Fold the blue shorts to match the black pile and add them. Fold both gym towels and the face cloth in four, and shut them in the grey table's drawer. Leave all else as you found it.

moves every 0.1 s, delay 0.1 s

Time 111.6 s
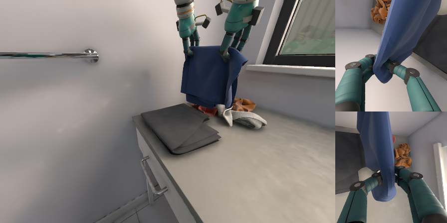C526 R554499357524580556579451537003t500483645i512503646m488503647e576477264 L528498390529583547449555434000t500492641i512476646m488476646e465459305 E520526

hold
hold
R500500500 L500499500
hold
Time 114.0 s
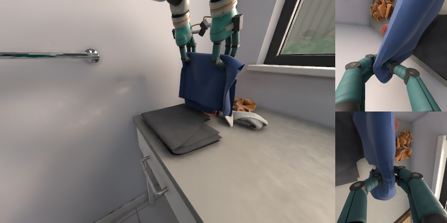C526 R549506354543582538572443540003t500483645i512503646m488503647e562473268 L524505388531581550455559433000t500492641i512476646m488476646e451461308 E520526

R488517494494503497500 L489516492501504502500
R489518493494503497500 L491516490502504502500
R490519493494503498500 L491515489504505502500
R490518494 L491514489505505503500
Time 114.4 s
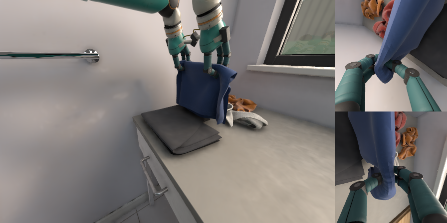C526 R543513351546582535570443542003t500483645i512503646m488503647e556476269 L518513385531582547451557434000t500493642i512477645m488477646e443465310 E520526

R491519494495505498500 L491514489505504503500
R491518494 L491514489505504503500
R491518494494505499500 L490514489505504503500
R492517494 L490514488505504502500
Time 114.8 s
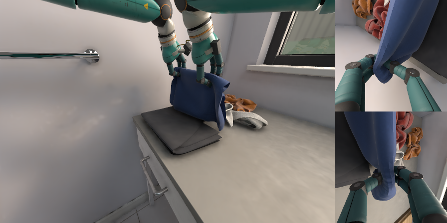C526 R538520349546581536570442543003t500483645i512503646m488503647e555481268 L513520383530583546446555436000t500492641i512476646m488476646e436467310 E520526

R492517494 L490514488506504502500
R493517494495505500500 L490515488506505503500
R493516495 L490515488506505503500
R493515495495506500500 L489515489506505503500
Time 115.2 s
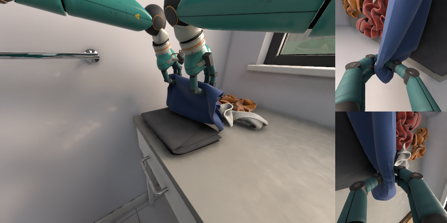C526 R533527345545581537569442544003t500483645i512503646m488503647e555487267 L508527379529584546442554438000t500493642i512477645m488477646e430469310 E520526

R493513496496506501500 L489514489506505502500
R498509498 L493510492
Re487489503
hold
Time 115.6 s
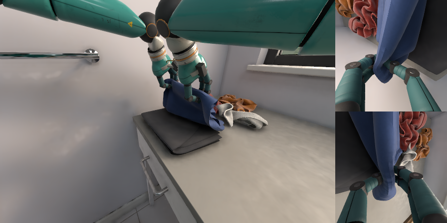C526 R529531343545581538569441543003t500483645i512503646m488503647e553491266 L504531377528584546440553440000t500492641i512476646m488476646e425470309 E520526

L501501497
hold
hold
hold
